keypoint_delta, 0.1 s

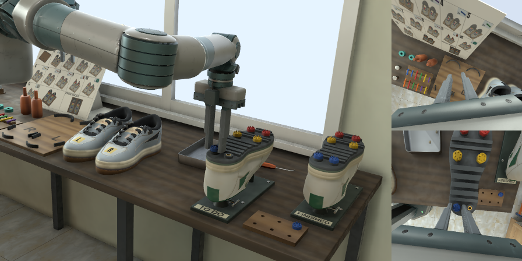R 77 451 1158, 0 100 0, 81 0 -59, 30. L -478 378 1819, 0 100 -1, 100 0 -4, 28. Base. Camera 637, 2 33 94, 100 -6 0

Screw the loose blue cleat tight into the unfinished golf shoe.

R499500500504500504498500496 L500500500 B500500500
